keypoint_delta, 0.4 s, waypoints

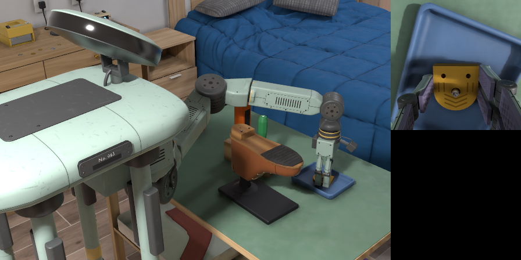R 379 924 1393, 0 100 -1, -48 -1 -88, 52. Base. Camera 951, -2 47 88, 100 4 0

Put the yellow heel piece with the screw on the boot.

R499485500496501492506501509 B500500500
